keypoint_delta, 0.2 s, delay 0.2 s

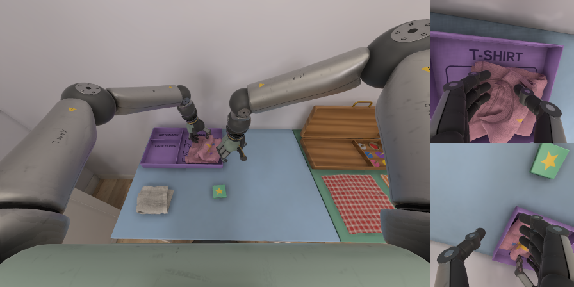R 74 547 376, -1 99 14, -91 5 -40, 61, tips 0 -40 145, 23 38 146, 0 39 147, -23 38 146. L -77 622 533, 21 97 10, 98 -21 -3, 41, tips 0 30 145, 23 -29 147, 0 -29 147, -23 -29 147. Base. Head 0 52. Camera 1452, 0 79 62, 100 0 0

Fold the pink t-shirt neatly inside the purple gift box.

R500500500504500502496500498t500500500i500500500m500500500r500500500 L501500502504499498495501500t500501500i500499499m500499500r500499500 B500500500
